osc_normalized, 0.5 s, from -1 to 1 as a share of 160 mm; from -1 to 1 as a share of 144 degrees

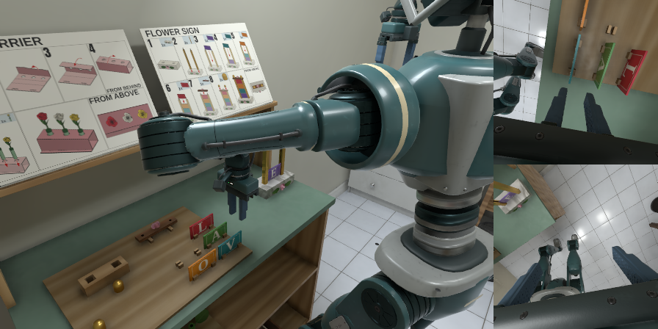R 355 -219 465, 0 0 -100, 0 -100 0, 110. L 317 323 115, 0 0 -100, 94 35 0, 28. Base. Camera -320 621 639, 79 -40 -47, -45 -89 1

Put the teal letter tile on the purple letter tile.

[0.000, 0.000, 0.000, 0.000, 0.000, 0.000, -1.00, -0.129, 0.148, -0.203, 0.000, 0.000, 0.000, 0.49, 0.000, 0.000, 0.000]
